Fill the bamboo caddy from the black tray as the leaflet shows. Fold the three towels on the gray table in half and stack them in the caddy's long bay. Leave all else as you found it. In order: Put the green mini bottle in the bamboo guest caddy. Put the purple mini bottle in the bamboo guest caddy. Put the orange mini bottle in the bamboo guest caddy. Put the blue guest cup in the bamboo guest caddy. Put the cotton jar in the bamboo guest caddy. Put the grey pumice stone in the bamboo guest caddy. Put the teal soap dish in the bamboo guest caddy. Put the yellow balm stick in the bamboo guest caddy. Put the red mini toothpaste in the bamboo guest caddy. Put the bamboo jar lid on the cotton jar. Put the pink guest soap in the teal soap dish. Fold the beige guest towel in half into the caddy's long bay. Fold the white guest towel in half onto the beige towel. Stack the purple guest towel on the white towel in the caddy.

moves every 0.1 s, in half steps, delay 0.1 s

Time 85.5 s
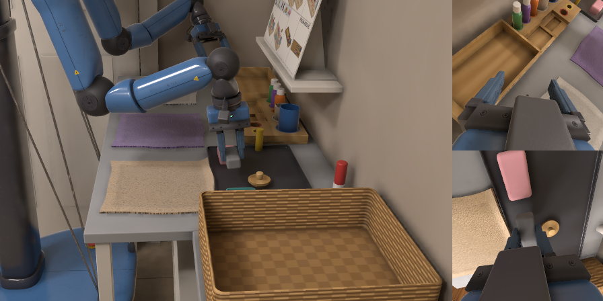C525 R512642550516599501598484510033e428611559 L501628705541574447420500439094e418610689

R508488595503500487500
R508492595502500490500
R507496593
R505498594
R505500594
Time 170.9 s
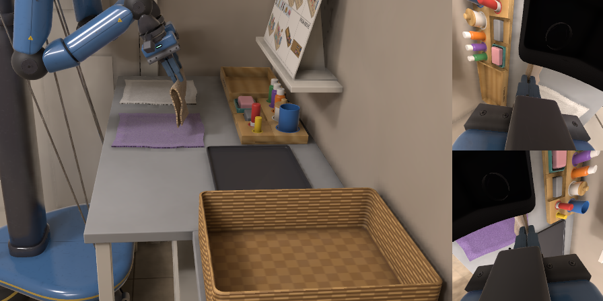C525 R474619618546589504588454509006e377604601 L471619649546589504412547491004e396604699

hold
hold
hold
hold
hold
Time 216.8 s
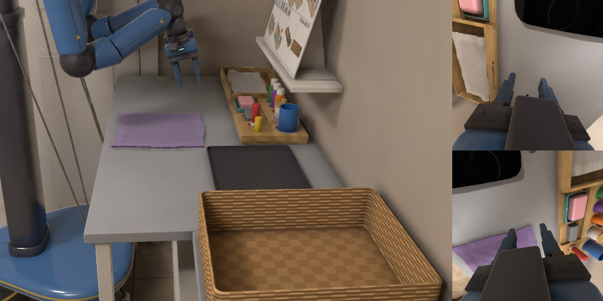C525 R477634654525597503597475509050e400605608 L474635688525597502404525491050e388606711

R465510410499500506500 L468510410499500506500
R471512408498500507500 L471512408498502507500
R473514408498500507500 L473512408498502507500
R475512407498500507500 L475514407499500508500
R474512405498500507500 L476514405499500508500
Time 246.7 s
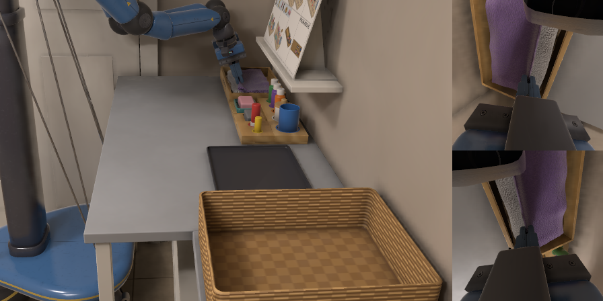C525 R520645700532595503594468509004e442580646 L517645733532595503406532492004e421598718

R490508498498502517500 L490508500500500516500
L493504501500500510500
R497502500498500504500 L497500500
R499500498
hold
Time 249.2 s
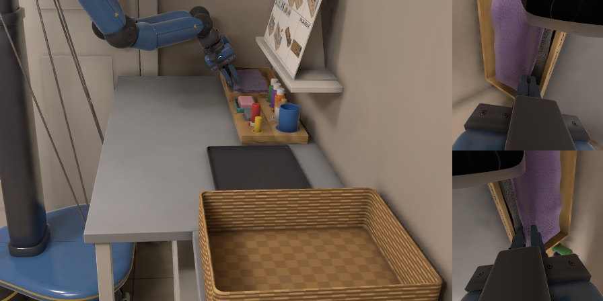C525 R517646700553585505584447508016e430591640 L514646733553585505415553493016e405603716

hold
R497494500 L497494500
R494488499 L494488499
R492488499 L494486499
R490486498500500500506 L492484499500500500506
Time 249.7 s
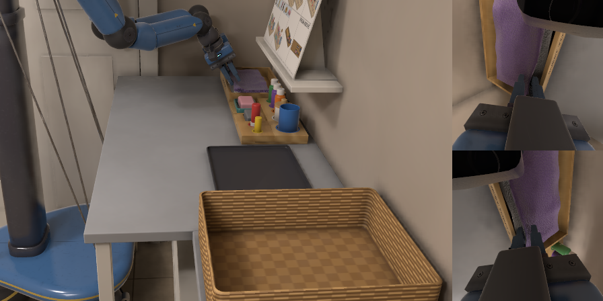C525 R516644700553585505584447508016e429591640 L513644733553585505416553493016e404604715

R485472497500500503500 L486472499498500504500
R477456498499500508518 L477456498499500508518
R470442499498500517500 L472442497498500517500
R469438497498500523500 L469438497498500523500
R480458498497500515500 L480458498500500516500
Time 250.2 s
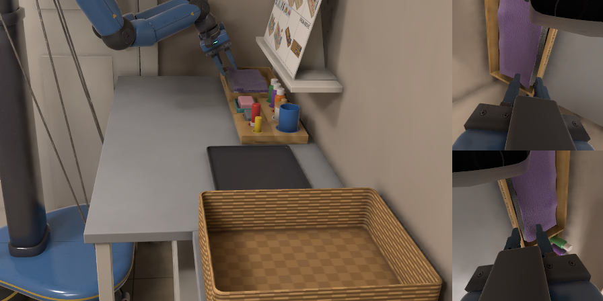C525 R510631699543590504590456508034e429591640 L507631732543590504410543492034e407603716

hold
hold
hold
hold
R486492496500502500506 L486492496500500500506
R470486491501502502520 L470486491498500501520
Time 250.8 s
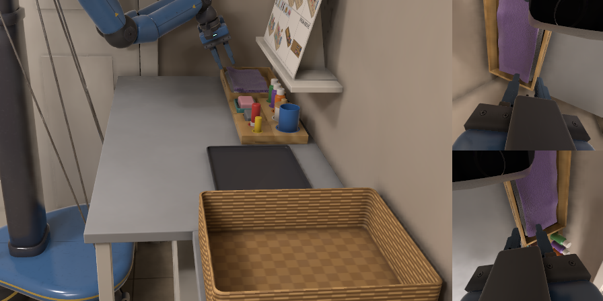C525 R509630699541591503591459509034e429591640 L506630732541591504409541492034e407603716

R451480488 L450480487
R436474485500500500530 L438474484500500500524
R429476480 L431474482499500498500
R431480479502500499523 L431478479499500498507
R431486479500500497500 L430486478500500497500
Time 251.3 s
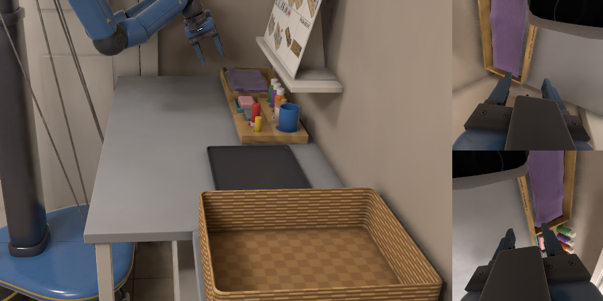C525 R493624695541591504591459508071e419597634 L490624728541591503409541492071e394605713

R433490478499500498505 L433490478500500497506
R441494479499500498500 L441492479500500497500
R452494483500500497500 L452494483
R464496488 L467496488
R478498492 L478498492500500500500
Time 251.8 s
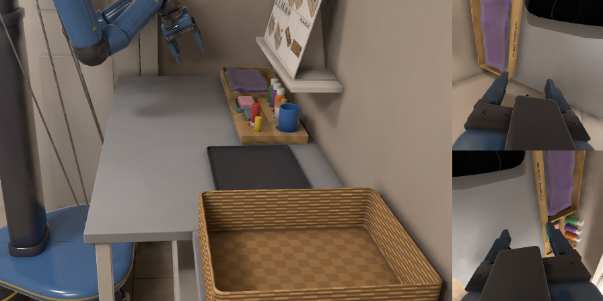C525 R477621689544590504590456508078e410602626 L474621723543590504410543492078e378605711

R490500498 L489500496
R497500500500500500503 L497500500500500500503
hold
hold
hold
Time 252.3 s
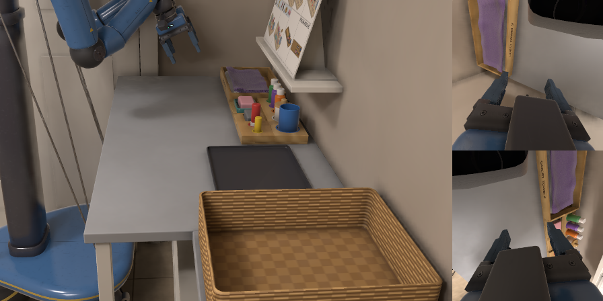C525 R475621689544590505590456508081e409602626 L472621722543590504410544492081e376605711

hold
hold
hold
hold
hold
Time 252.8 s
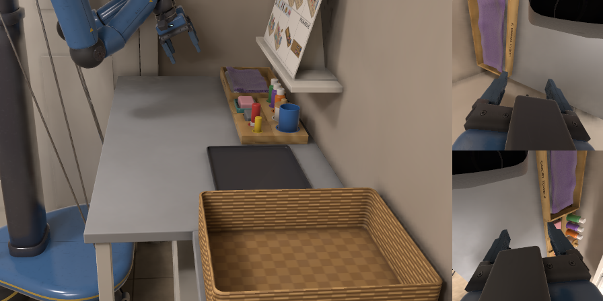C525 R475621689544590504590456508081e409602626 L472621722543590504410544492081e376605711

hold
hold
hold
hold
hold
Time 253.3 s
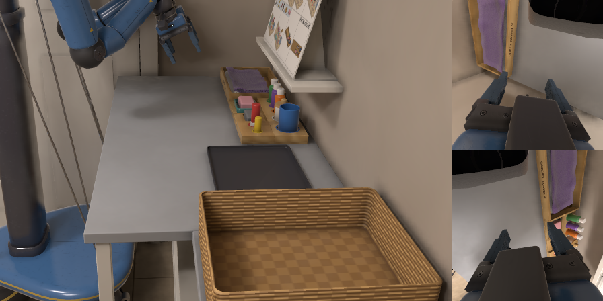C525 R475621689544590505590456508081e409602626 L472621722543590504410544492081e376605711

done
